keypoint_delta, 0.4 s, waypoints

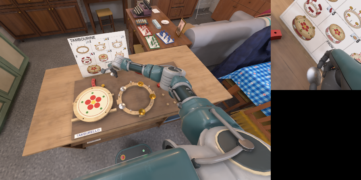R -174 612 540, -2 100 2, -58 -3 82, 24, tips 16 19 107, 16 73 108, 6 44 66, -9 40 59, -21 39 53. Base. Camera 680, 0 84 54, 100 0 0

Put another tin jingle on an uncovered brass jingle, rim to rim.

R609480464491500511508501487t500505498i500494498m500501496r499501499l500501499 B500500500
